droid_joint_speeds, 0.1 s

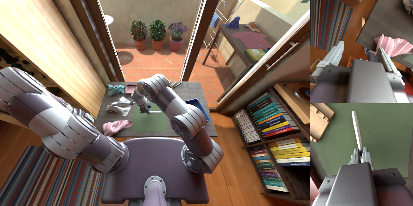R joints -42 48 18 83 -17 43 146, 392 48 37, 0 -28 -96, -100 0 1, 12. L joints 54 16 25 110 0 29 -36, 262 463 131, 0 0 -100, 30 -95 0, 94. Torso joints 703. Base. Head 0 57. Camera 12 3 765, 54 0 -84, 0 -100 0

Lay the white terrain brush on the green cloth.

[-0.02, 0.12, 0.02, -0.08, -0.02, -0.06, 0.04, 0.90, 0.00, 0.00, 0.00, 0.00, 0.00, 0.00, 0.00, 0.00, 0.000, 0.000, 0.000, 0.00, 0.00, 0.00]
